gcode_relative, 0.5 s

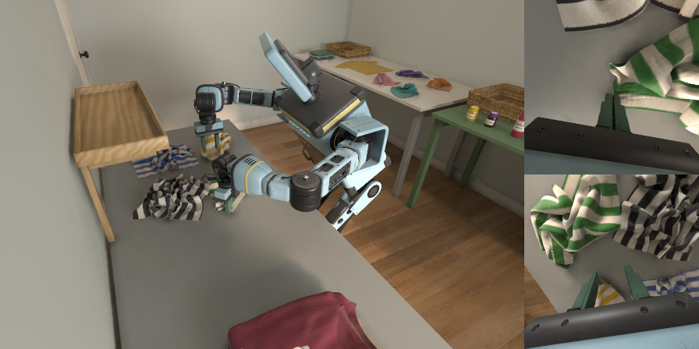R 533 -133 957, 0 -1 -100, 100 -1 0, 45. L 549 128 823, -2 -3 -100, -74 -68 3, 2. Base. Camera 817 1029 1611, -34 -76 -56, -91 41 0

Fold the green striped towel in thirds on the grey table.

T2 G91 G1 X12.7 Y32.9 Z37.0 A1.4 B-0.7 C-8.8 S0.0
